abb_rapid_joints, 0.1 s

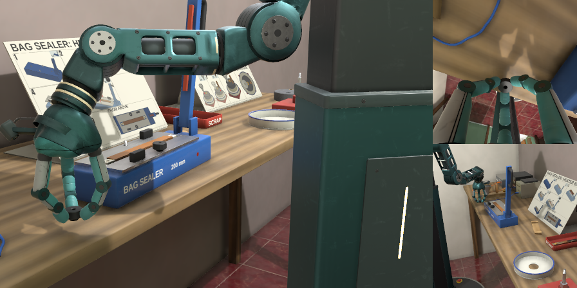R joints -93 14 78 26 -61 136, 12 431 40, 0 0 -100, 65 -76 0, 21, tips 0 -18 152, 17 10 152, -16 9 152. Torso joints 807. Base. Camera -702 353 326, 95 -19 -26, -20 -98 0
MoveAbsJ [-93.3,13.6,78.1,26.4,-60.6,135.9], vmax, fine, tool0;
g_MoveTo 21.1;
Set_thumb [0.0,-18.1,151.8];
Set_index [17.3,10.0,151.7];
Set_middle [-15.9,9.2,151.8];
Set_torso [807.2];
Set_base [0.0,0.0,0.0];

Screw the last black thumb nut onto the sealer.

MoveAbsJ [-88.5,12.6,85.0,29.2,-69.4,130.8], vmax, fine, tool0;
g_MoveTo 6.6;
Set_thumb [0.0,-8.6,147.6];
Set_index [5.1,3.4,145.7];
Set_middle [-3.0,1.8,145.0];
